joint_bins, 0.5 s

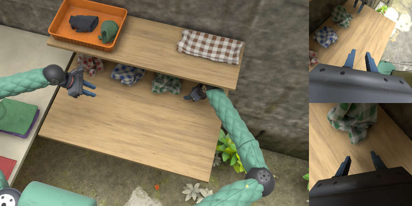R joints 78 48 -88 85 100 -55 -35, 920 -249 56, 21 47 -85, 91 -41 0, 60. L joints 88 64 -82 125 100 -54 -12, 676 171 285, 24 -63 -74, -94 -35 0, 30. Torso joints 647. Base. Camera -19 -317 1705, 45 13 -89, 28 -96 1

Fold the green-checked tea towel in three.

127 119 132 107 144 117 93 139 128 128 128 129 128 128 128 70 129 128 128 128
